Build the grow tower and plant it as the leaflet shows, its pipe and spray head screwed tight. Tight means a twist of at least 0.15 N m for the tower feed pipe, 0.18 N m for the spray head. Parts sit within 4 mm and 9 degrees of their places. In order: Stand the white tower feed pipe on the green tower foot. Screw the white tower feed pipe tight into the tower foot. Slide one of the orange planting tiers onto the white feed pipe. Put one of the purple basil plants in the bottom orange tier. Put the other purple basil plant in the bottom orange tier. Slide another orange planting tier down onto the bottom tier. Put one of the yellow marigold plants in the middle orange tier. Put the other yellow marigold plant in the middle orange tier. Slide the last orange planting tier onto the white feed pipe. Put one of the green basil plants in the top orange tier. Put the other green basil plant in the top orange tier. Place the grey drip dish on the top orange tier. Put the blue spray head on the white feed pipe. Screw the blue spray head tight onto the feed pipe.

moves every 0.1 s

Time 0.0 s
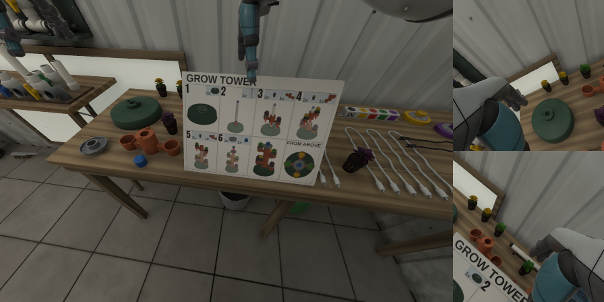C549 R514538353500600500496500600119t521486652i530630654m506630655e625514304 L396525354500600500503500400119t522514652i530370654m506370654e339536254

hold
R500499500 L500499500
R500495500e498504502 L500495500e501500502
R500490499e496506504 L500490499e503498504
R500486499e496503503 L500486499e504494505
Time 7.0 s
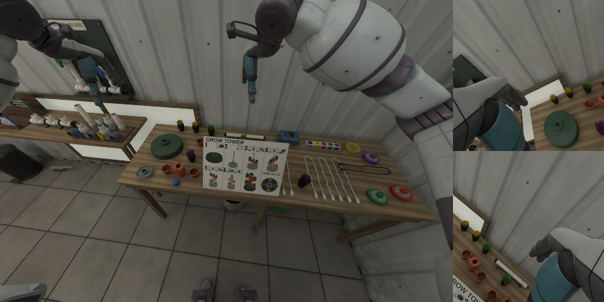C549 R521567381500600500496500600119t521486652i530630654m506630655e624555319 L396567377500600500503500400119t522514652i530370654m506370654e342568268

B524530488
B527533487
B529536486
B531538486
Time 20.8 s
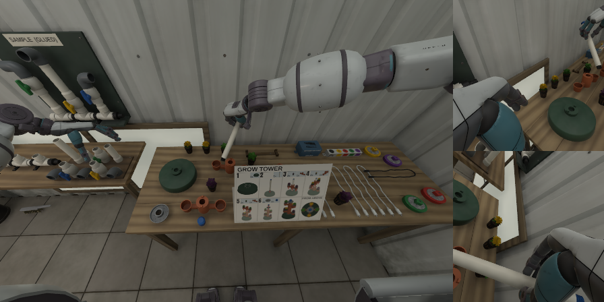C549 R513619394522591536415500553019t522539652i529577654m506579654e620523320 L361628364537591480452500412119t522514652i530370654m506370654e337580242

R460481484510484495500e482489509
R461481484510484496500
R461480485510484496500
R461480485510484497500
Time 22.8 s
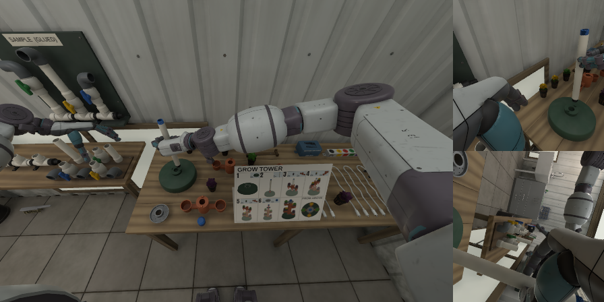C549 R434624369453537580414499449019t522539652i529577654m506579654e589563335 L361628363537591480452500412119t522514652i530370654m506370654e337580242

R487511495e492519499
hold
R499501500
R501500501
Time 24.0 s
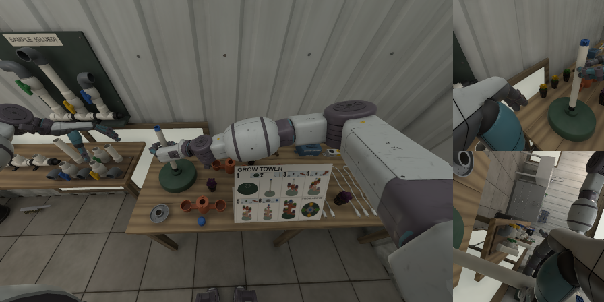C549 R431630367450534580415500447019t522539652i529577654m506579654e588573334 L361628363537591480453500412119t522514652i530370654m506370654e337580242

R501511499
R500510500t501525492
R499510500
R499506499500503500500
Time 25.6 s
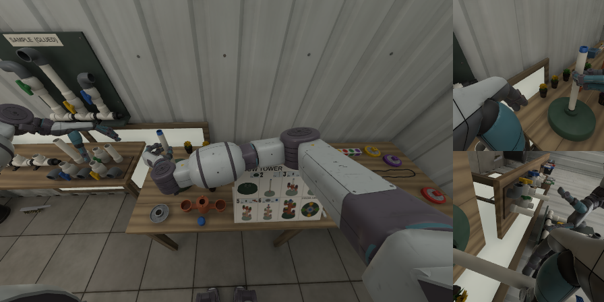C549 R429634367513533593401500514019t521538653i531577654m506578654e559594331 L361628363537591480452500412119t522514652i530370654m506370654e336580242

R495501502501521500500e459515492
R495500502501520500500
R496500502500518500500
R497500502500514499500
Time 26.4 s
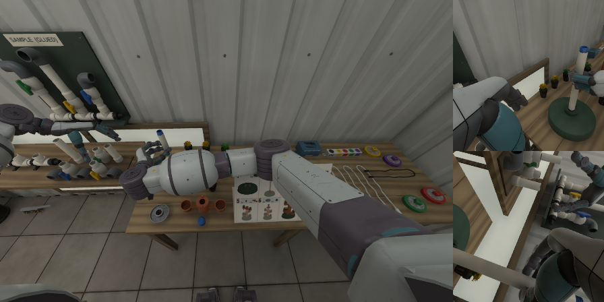C549 R428634367544533583412500547019t521538653i531577654m506578654e539602326 L361628364537591480452500412119t522514652i530370654m506370654e337580242

hold
Rt502520494i499489496m500493497
Rt500507498i500496499m500498499
Rt500499500i500501500m500501500
hold
R500499501498499501500i500501500m500501500
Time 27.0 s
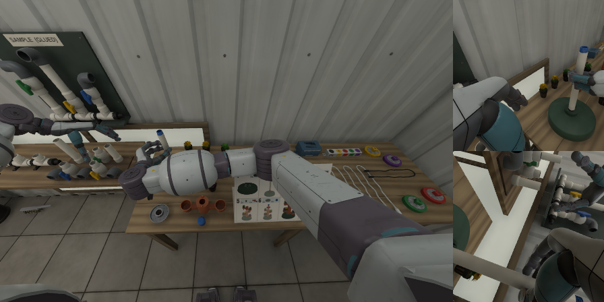C549 R428634367545533583412500547023t522536653i530579654m506580654e539602326 L361628364537591480453500412119t522514652i530370654m506370654e337580242

R501497501496497502500t500499500m500501500
R502493501493495504500t500498500i500503500m500503500
R503489501489493505500t499493500i500507500m500507500
R503487501486491506500t499492500i500508500m500507500e525491507
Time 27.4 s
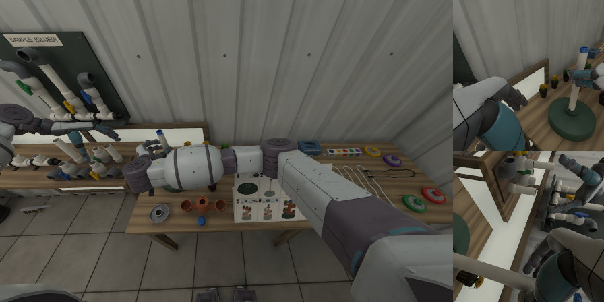C549 R428631367536545582409500541033t521531653i531584654m506585654e544601327 L361628363537591480453500412119t522514652i530370654m506370654e337580242

R503486502484491506500t500495500e527490508
R503486502484491506500e527490507
R503487501483490506500e526491505
R503487502483490506500
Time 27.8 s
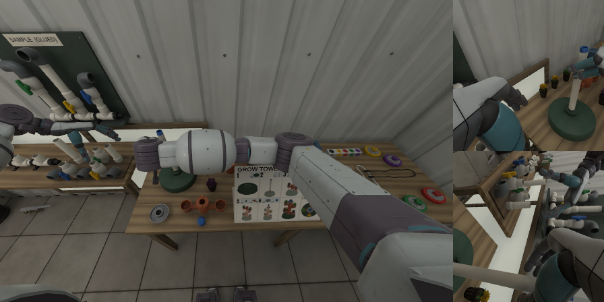C549 R429627367522564573404500528040t521528653i531588654m506588654e555597330 L361628363537591480453500412119t522514652i530370654m506370654e337580242

R503487502483490505500i499501501
R503488503483491504500
R502489503482491503500
R501490503482490503500
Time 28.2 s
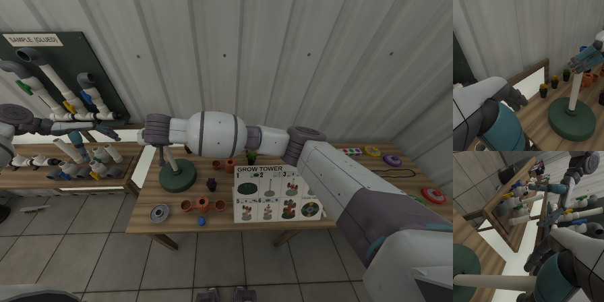C549 R429623367510581558401501515040t521528653i530589655m506588654e562592332 L361628363537591480453500412119t522514652i530370654m506370654e336580242

R502490504482490503500
R502490504482490502500
R502491504482491501500
R501492504482491500500e501485506
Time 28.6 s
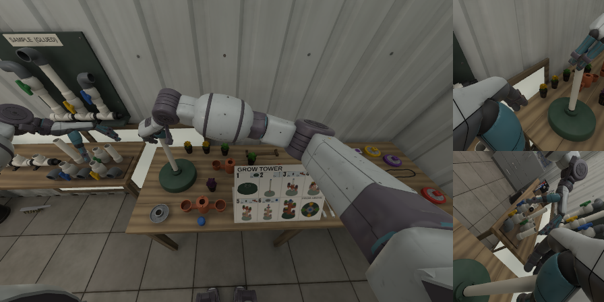C549 R429619368501592539400500502040t521528653i530589655m506588654e565587334 L361628363537591480453500412119t522514652i530370654m506370654e336580242

R501493505482490500500e498487505
R501493504482490499500
R501494504482491499500
R500495504483491498500
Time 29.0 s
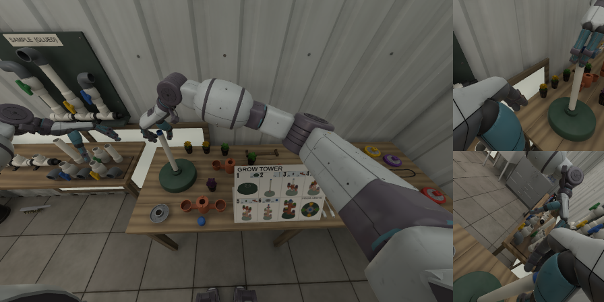C549 R430617368498599515401500488040t521528653i530589655m506588654e563583335 L361628363537591480453500412119t522514652i530370654m506370654e336580242

R499497504484491498500
R499498503488493498500
R499499501492493499500
R501500501497480499500
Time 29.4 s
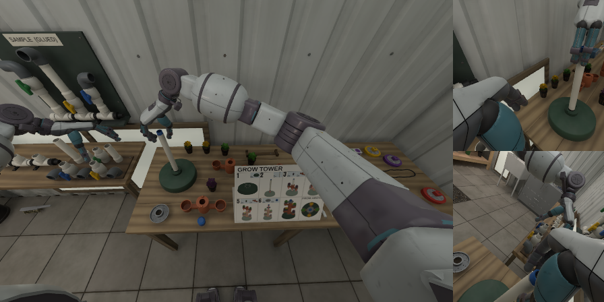C549 R430616369499600500403499477040t521528653i530589655m506588654e557582336 L361629363537591480453500412119t522514652i530370654m506370654e337580242

R501500500499464499500
R500500501500453499500
R499500500500449499500e448472504
R499500500500448499500e447452506 L499501500500500499500
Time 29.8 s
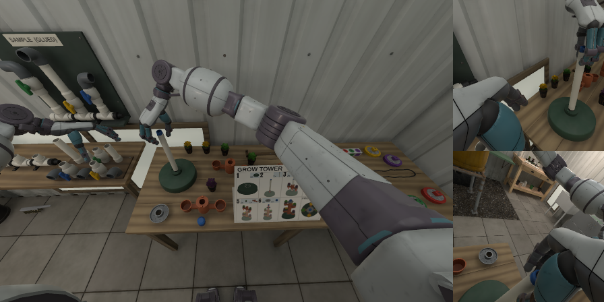C549 R430616369499600500436499423040t521528653i530589655m506588654e541577337 L361628363537591480452500412119t522514652i530370654m506370654e337580242

R500499501500449499500i500498500e445437504
R500498502500449499500t500504501i500494500m500496501e440440497
R501498502500452499500t500508501i500491500m500493501e439459490
R500500501500467499500t500511500i500489500m500490500
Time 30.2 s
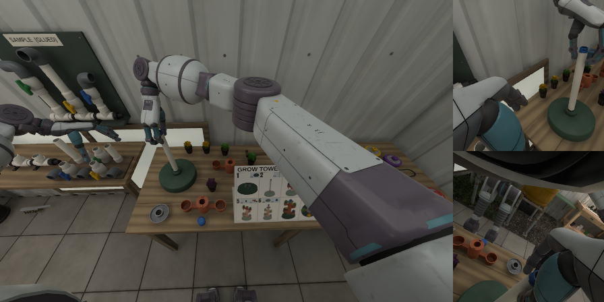C549 R430616369499600499498499400029t521533654i530581655m506583655e520557336 L361629363537591480452500412119t522514652i530370654m506370654e337580242

R500499501501485498500t500511500i500494500m500489500
Rt500500499i500494500m500494500
Rt500504499i500496499m500499500
Rt501513496i500490497m500499498
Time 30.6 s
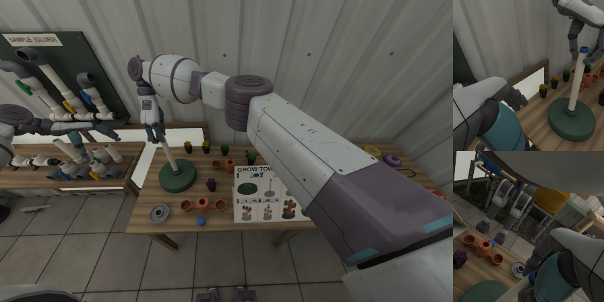C549 R430616369500600500504500400020t521536654i530576655m506576655e514555335 L361628363537591480452500412119t522514652i530370654m506370654e336580242

Rt502523493i500486495m500496497
Rt503526491i500484494m500494497 L499500500
R500500500t503525492
R500500500500502500500i499483494m501494498
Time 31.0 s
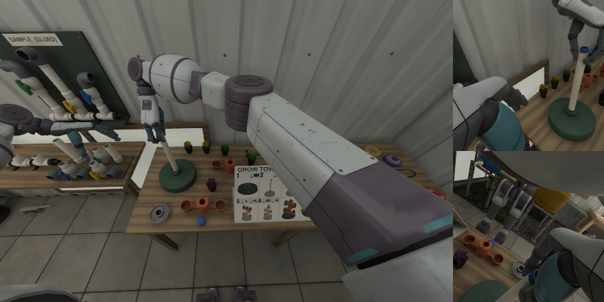C549 R430616369500600500504500400016t521539653i531575655m506575653e514555335 L361628363537591480452500412119t522514652i530370654m506370654e337580242

R500500499500512500500
R500500499500525500500
R500500499500539501500e552508514
R500500499500549501500
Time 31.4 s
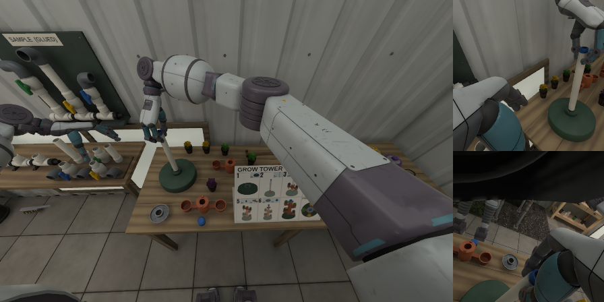C549 R430616369501600500465501406016t521538653i530575655m506575654e525557338 L361628363537591480453500412119t522514652i530370654m506370654e337580242

R501500499500555501500e573506512
R500500499500556501500
R499500500500552502500e563495505
R499500499500548502500e553483503
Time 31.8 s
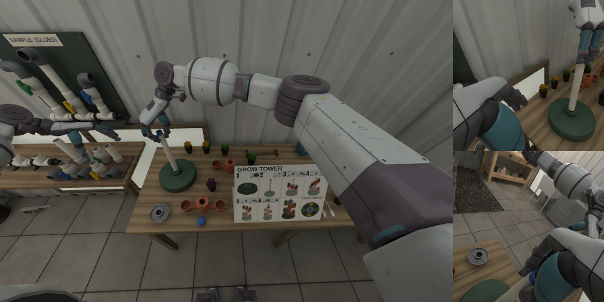C549 R430616369501600500411501454016t521538653i530575655m506575654e550557341 L361628363537591480453500412119t522514652i530370654m506370654e336580242

R499499500501543502500e541471502
R499499500501538501500
R499500500500534501500e519465500
R499499500500533501500
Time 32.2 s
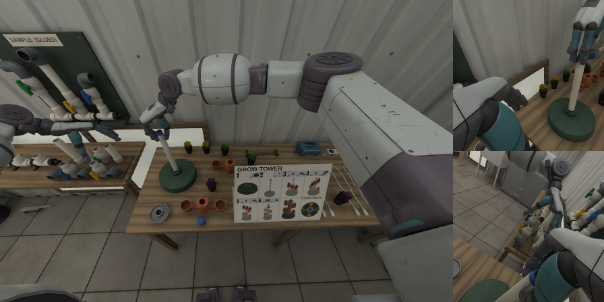C549 R429616369501600499400501504016t521538653i530575655m506575654e563545342 L361628363537591480452500412119t522514652i530370654m506370654e337580242

R499499500501532501500t505524492i499484494e506468499
R499500500501532501500e505490499
R499500500500531500500e504513500
R499500500500534500500e501534501
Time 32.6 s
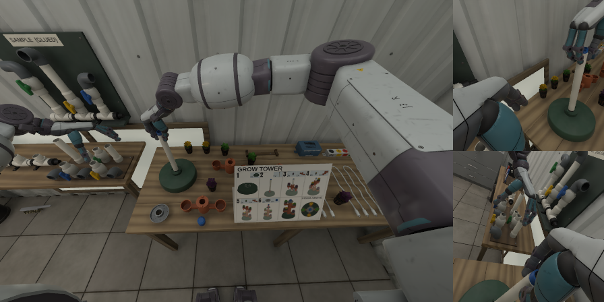C549 R429617369500600499411500546016t521538653i530575655m506575654e565540342 L361629363537591480452500412119t522514652i530370654m506370654e337581242

R499500501500540500500e494544500
R499500501501546500500
R499499501501550499500
R498499501501554499500
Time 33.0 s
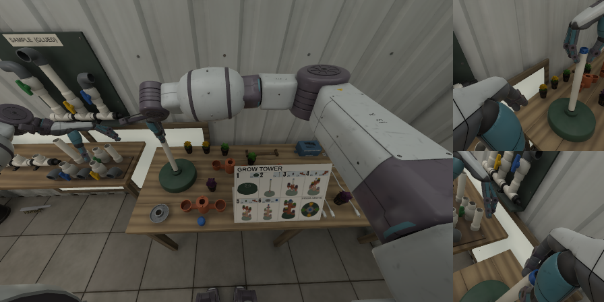C549 R429616369499600499455500589016t521538653i530575655m506575654e560552342 L361628364537591480452500412119t522514652i530370654m506370654e336580242

R499500501500556499500e449506499
R499499501500557498500
R500499501500557498500e440508494
R500500501500557498500e439508491
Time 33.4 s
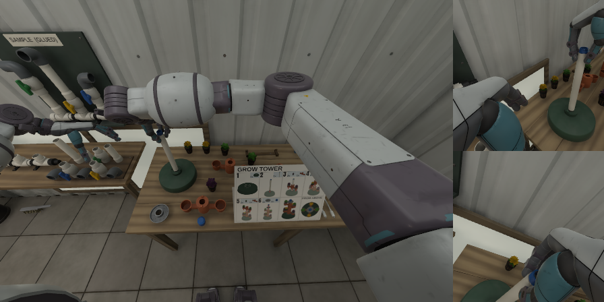C549 R429616370498600499531501595016t521538653i530575655m506575654e540555341 L361628363537591480452500412119t522514652i530370654m506370654e337580242

R500499501500556498500e441499489
R500499501500556497500t506524492m500495498e442488487
R500499500499556497500e444471487
R501499500499554498500e449462486
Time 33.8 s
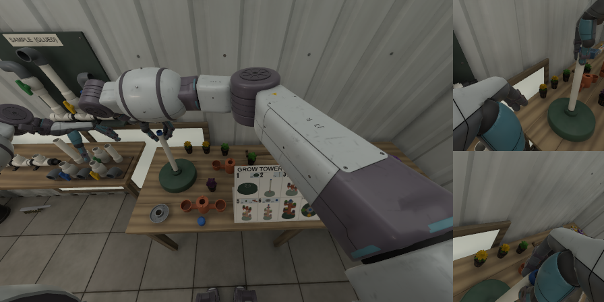C549 R429616370499600500588501547016t522538653i530575655m506575654e518552336 L361628363537591480452500412119t522514652i530370654m506370654e337580242

R501498500499544499500e461468487
R500498500499531499500e473481489
R500499500499516499500
hold
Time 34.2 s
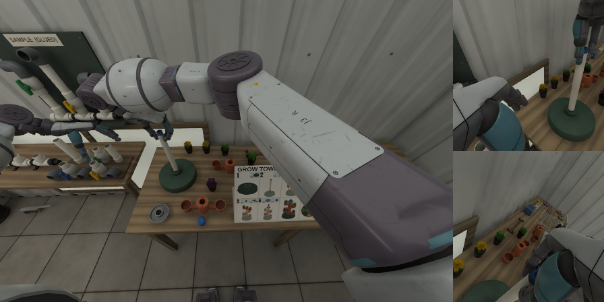C549 R429617370500600501599500512016t522539653i530575655m506575654e507543333 L361629363537591480452500412119t522514652i530370654m506370654e337580242

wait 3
Rt503512497i499491497m500497499
Rt499500500i500499500m500499500
R500499500499499500500t500499500i500501500m500501500
hold
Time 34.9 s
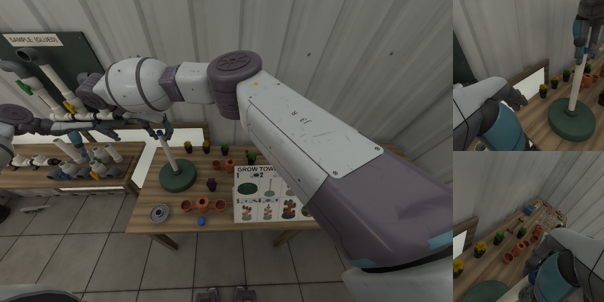C549 R429616370500600501599500513020t521536653i530577655m506576654e507543333 L361628363537591480452500412119t522514652i530370654m506370654e337580242

Rt501500500i500500499m500501500
R500500499499497500500t501499500i500501500m500501500
R500500499499487500500t501496500i500505500m500505500e509499504
R500500499499474500500t500492500i500511500m500510500e518499507
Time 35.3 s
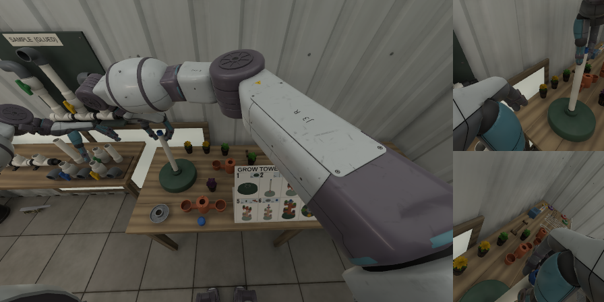C549 R429616370500600500597500524026t522534653i530580655m506580654e509543333 L361629363537591480452500412119t522514652i530370654m506370654e337580242

R500500499500460500500t500492500i500510500m500510500e530503512
R500499499500450500500t500495500e541506514
R500500499500445500500i499501500e549509515
R500499500500444501500e555515514
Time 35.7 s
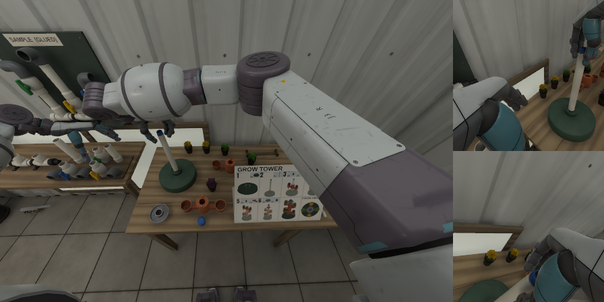C549 R429616370501600500560500580040t522528653i530588655m506588654e523544338 L361628363537591480453500412119t522514652i530370654m506370654e337580242

R500500499500444501500e559521512
R501501499500445501500
R501500499500445501500
R501499500500445501500e557494504
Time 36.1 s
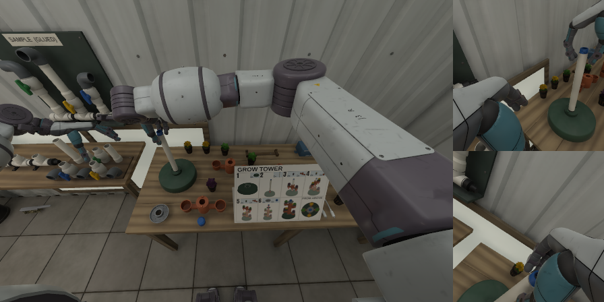C549 R429616369501600500488500599040t522527653i529588655m506588654e545548342 L361628363537591480453500412119t522514652i530370654m506370654e337580242

R501500499499446501500
R501500499499448501500e546497500
R501500500499453502500
R501500501499458502500e525491498
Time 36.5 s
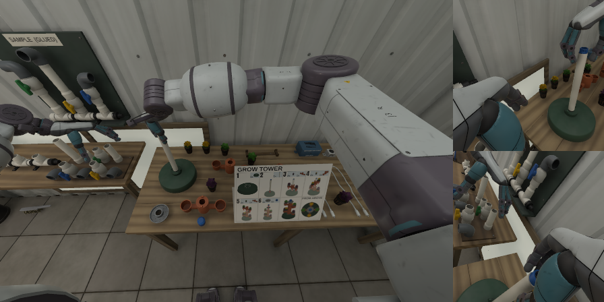C549 R429616369501600501428500569040t522527653i529588655m506588654e561547342 L361628363537591480453500412119t522514652i530370654m506370654e336580242

R500500500498462502500e515481499
R500498500498465501500e506477499
R500500500498467501500
R500499502499468501500
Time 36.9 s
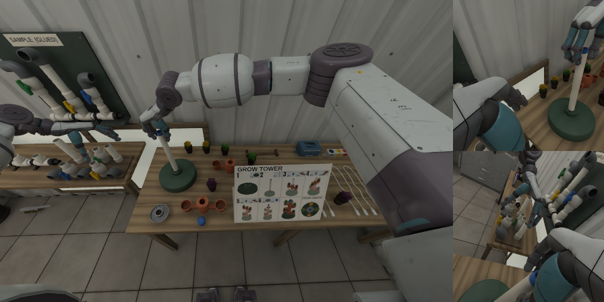C549 R429616369501600501404500527040t522527653i529588655m506588654e565541342 L361628364537591480452500412119t522514652i530370654m506370654e337581242

R501501502499468501500
R501501501499467500500e491527500
R501500501498466500500
R500499500499465500500
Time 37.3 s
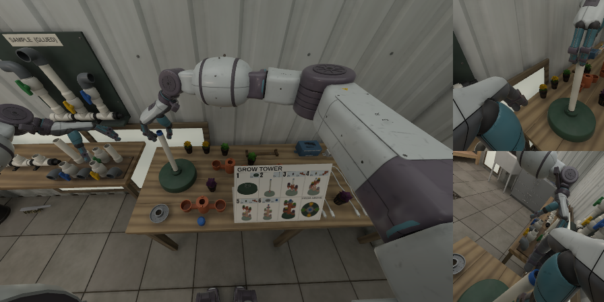C549 R430616369500600501402500481040t522527653i529588655m506588654e562551342 L361628364537591480452500412119t522514652i530370654m506370654e336580242

R500501500499461500500e468523499
R500501500499456499500
R499500501499451499500
R499501500499447499500e434501495
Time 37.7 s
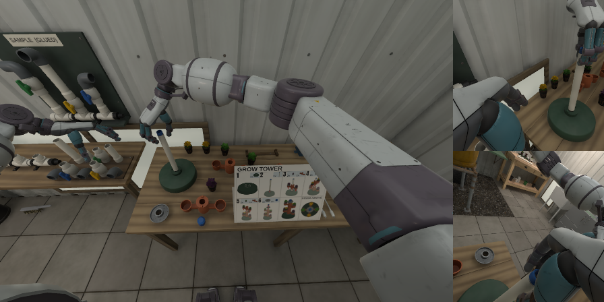C549 R430616369499600500431499428040t522527653i529588655m506588654e547559341 L361629364537591480452500412119t522514652i530370654m506370654e336581242

R499500500500445499500
R499499501500445498500t500502500i500499500
R499499500500454498500t500505500i500495500m500496500e435488485
R499499499500466498500t500508500i500492500m500493500
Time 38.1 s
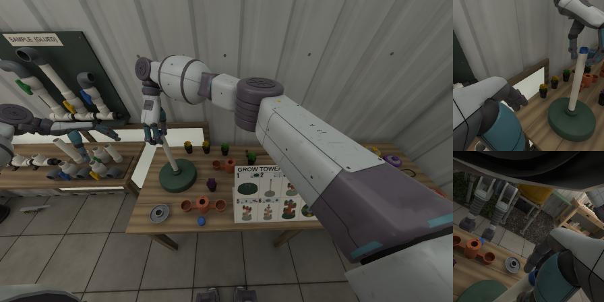C549 R430616369498600499492499400035t522531653i529585655m506586654e522557337 L361628363537591480452500412119t522514652i530370654m506370654e337580242

R501499500501481498500t500510500i500490500m500490500
R501500500501492498500t500511500i500494500m500489500
Rt500499500i500494500m500495500
Ri500498500m500495500
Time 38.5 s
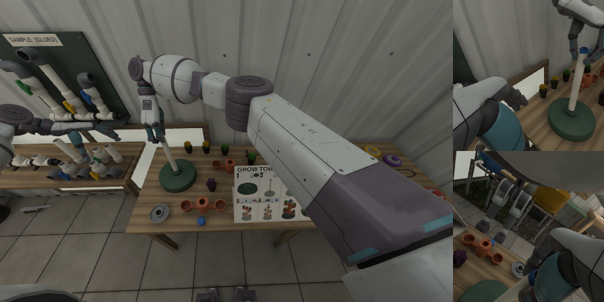C549 R430616369499600500504500400021t521536654i529577655m506576655e515555335 L361628363537591480452500412119t522514652i530370654m506370654e336580242

Rt501508498i500494498m500499499
Rt502518495i500490496m500497498
Rt502520495i500489496m500496498
Ri500489496
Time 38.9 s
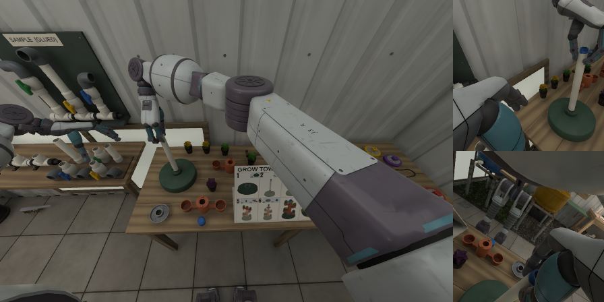C549 R430616370500600500504500400017t521538653i530576654m505575654e515555335 L361628363537591480452500412119t522514652i530370654m506370654e337580242

hold
R500499499500510500500i499488496
R500500499500522500500
R501500499500537500500e547507513
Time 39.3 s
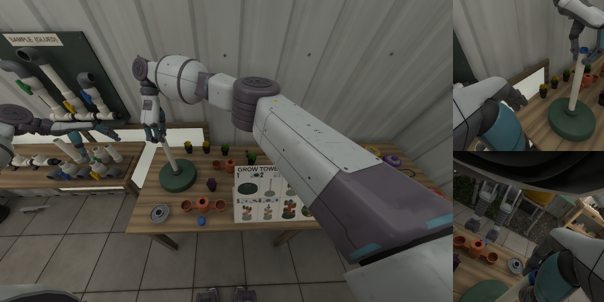C549 R430616369500600500485500401017t521538653i530576654m505575654e519556336 L361629363537591480452500412119t522514652i530370654m506370654e337580242

R501500499500548500500m501496498
R501500499500554501500t502520494i500486496m501495498e571506513
R500499499500556502500t502523493i500485495
R500499499500553502500t503524492i500484494m500494497e565496506
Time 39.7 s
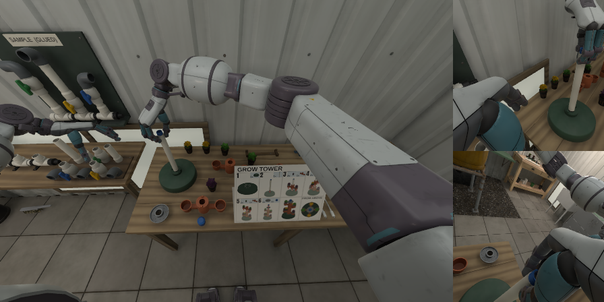C549 R430616369502600501422502437016t521538653i530576654m506575654e544558341 L361628363537591480453500412119t522514652i530370654m506370654e337580242

R499499499500549502500t503524492m500493497e554486503
R499499500500544502500e543472502
R499499500500539502500
R499499499500535502500
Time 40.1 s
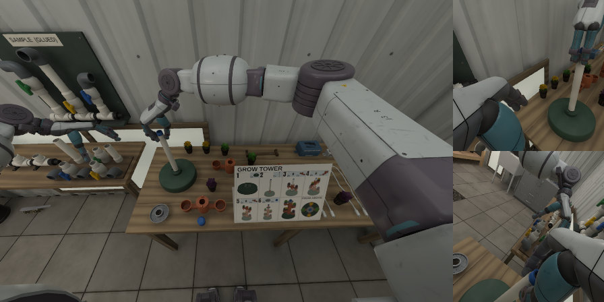C549 R430617369501600500400501491016t521538653i531575654m506575654e561549342 L361628363537591480452500412119t522514652i530370654m506370654e337580242

R499499499501533501500e513463500
R499499500501532501500
R499499500500532501500e504481499
R499499500500531501500e504509500
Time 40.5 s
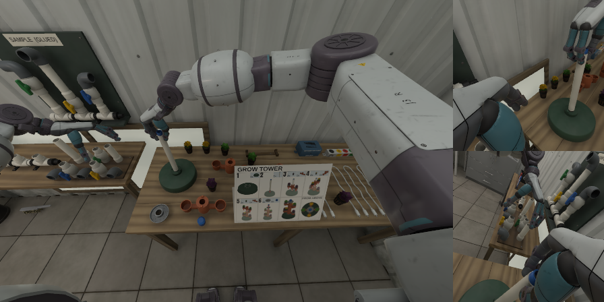C549 R430617369500600499406500534016t520539653i531575654m505575654e565537342 L361628364537591480452500412119t522514652i530370654m506370654e337580242

R499499500500533500500e502531500
R499499501501538500500e495544500
R498499501501544500500
R498499501501550499500
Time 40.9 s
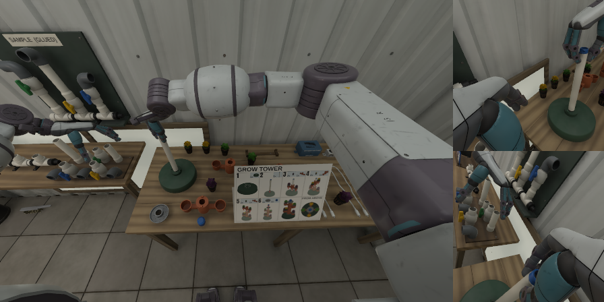C549 R429617369499600499437500578016t520539653i531575654m505575654e563550341 L361628363537591480452500412119t522514652i530370654m506370654e336580242

R498499501501554499500t505524492
R499499502501556499500
R499499502501556499500e445507497
R499499502501556498500
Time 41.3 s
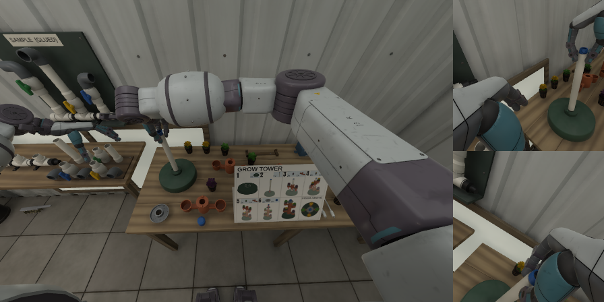C549 R429617370498600499507501600016t521538653i531575654m505574654e547554342 L361628364537591480452500412119t522514652i530370654m506370654e337581242

R499499501500557498500e439510491
R500499501500557498500e440503489
R500499501500556497500e442490488
R500499501500556497500e444472487
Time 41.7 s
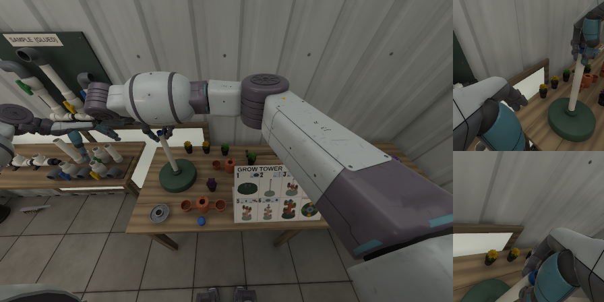C549 R429617370498600500575501566016t521539653i531575654m505574654e525556338 L361628363537591480452500412119t522514652i530370654m506370654e337580242

R501499501499556498500e447461486
R501498501500546499500e458465487
R501498501499533499500e471478489
R501498500499518499500
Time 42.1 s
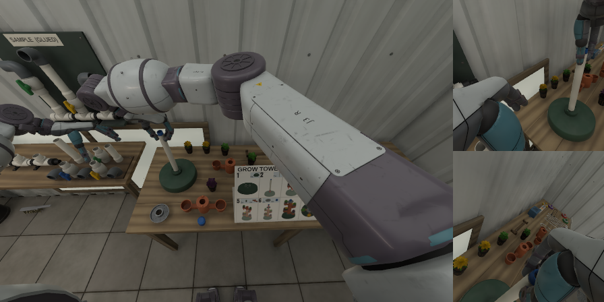C549 R430617370499600500599501515016t521539653i531575654m505575654e509544334 L361629364537591480452500412119t522514652i530370654m506370654e337581242

R501498501499508499500
R500498500
hold
Rt506525492i498484495
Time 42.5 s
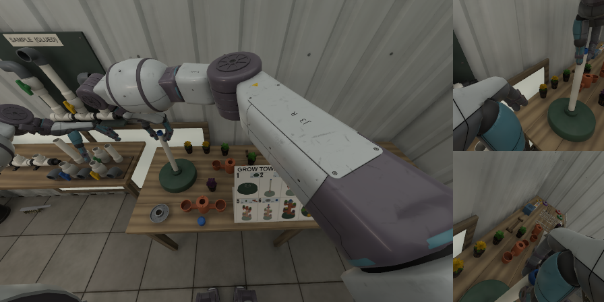C549 R429617370500600500599500512016t521539653i531575654m505575654e507543333 L361629364537591480452500412119t522514652i530370654m506370654e337581242

Rt503515496i499490497m501496498
Rt500503500i500498500m500499500
R501498500499499500500t499499500i501500500m500501500
hold
